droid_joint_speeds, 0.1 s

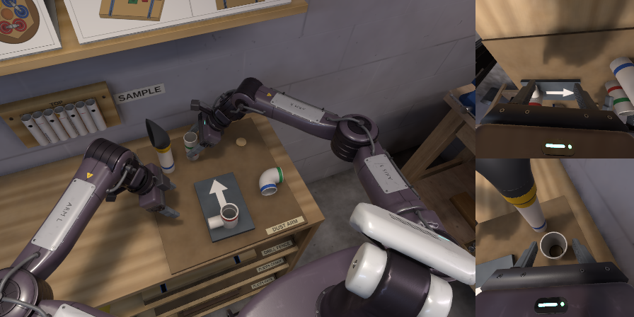R joints 88 13 -91 53 -52 20 -117, 673 53 79, 18 61 -77, 96 -29 0, 70. L joints 100 52 -97 98 -73 27 39, 491 164 101, -9 -43 -90, 98 -19 0, 78. Torso joints 688. Base. Camera 51 187 921, 51 -25 -83, -39 -92 3

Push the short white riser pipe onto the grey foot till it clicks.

[-0.02, -0.18, -0.07, -0.25, 0.02, 0.07, -0.03, 0.73, 0.00, 0.00, 0.00, 0.00, 0.00, 0.00, 0.00, 0.29, 0.000, 0.000, 0.000, 0.00]
